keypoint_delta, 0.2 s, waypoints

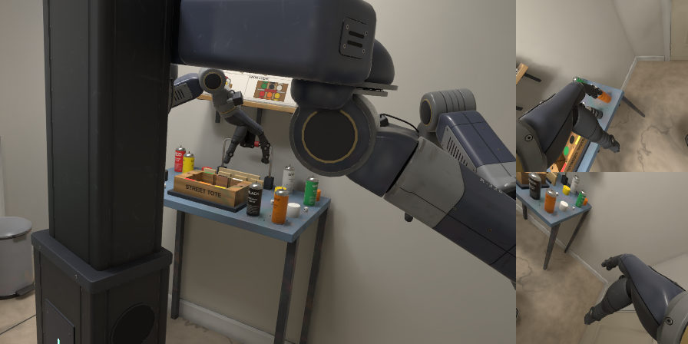R 333 235 754, 0 100 0, 30 0 95, 96, tips 15 -12 123, 23 106 124, 6 106 125, -10 40 66, -21 39 60. L -6 234 1034, -1 100 0, -88 0 -48, 96, tips 15 12 123, 23 -106 124, 6 -106 125, -10 -40 67, -21 -39 60. Base. Camera 460, 3 25 97, 99 -11 0

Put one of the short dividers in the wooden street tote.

R499500502501500499501500499t500500500i499500500m499500500r500500500l500500501 L499501502501499499501499499t500500500i499500500m500500500r500500500l500500501 B519537513
